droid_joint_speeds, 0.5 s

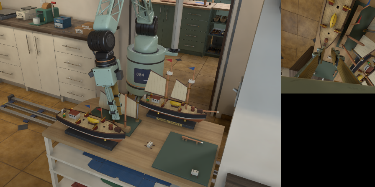R joints 6 43 94 16 44 77, 866 -16 985, 2 19 -98, -100 8 -1, 29. Torso joints 157. Base. Camera 1815 217 1635, -87 -12 -49, -16 99 4

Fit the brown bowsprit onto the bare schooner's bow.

[-0.26, 0.01, -0.04, -0.19, 0.15, -0.83, 0.83, 0.000, 0.000, 0.000, 0.000]
